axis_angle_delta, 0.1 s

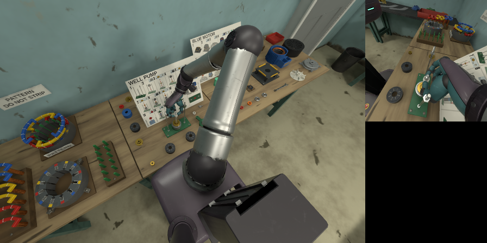R 390 -72 133, -44 6 -90, 14 99 0, 5, tips 18 32 106, 18 60 108, 7 45 63, -10 42 56, -22 41 51. Base. Head -31 60. Camera -1 119 834, 43 -25 -87, -51 -86 0

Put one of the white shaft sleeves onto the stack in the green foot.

position: 0.0 -0.1 -4.2; rotation: -0.41 -0.91 0.09 0.2; gripper: 0.0; thumb: 0.0 0.6 -0.4; index: 0.1 -0.9 -0.5; middle: 0.0 0.0 0.0; ring: 0.0 -0.1 0.1; little: 0.0 0.0 0.0
base: 0.0 0.0 0.0
